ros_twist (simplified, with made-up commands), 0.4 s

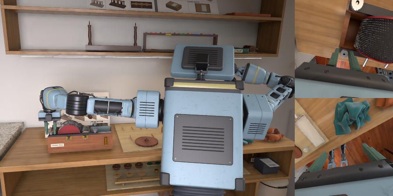R 381 -204 280, 0 0 -100, 0 -100 0, 110. L 126 796 129, 0 2 -100, 29 -96 -1, 30. Base. Camera -1116 146 654, 97 9 -24, 10 -99 2

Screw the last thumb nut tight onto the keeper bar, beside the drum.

right_twist: {linear: {x: 0.000, y: 0.000, z: 0.000}, angular: {x: 0.00, y: 0.00, z: 0.00}}
right_gripper: {position: 0.110}
left_twist: {linear: {x: 0.000, y: 0.000, z: 0.000}, angular: {x: 0.00, y: 0.00, z: -0.13}}
left_gripper: {position: 0.019}
cmd_vel: {linear: {x: 0.000, y: 0.000}, angular: {z: 0.000}}
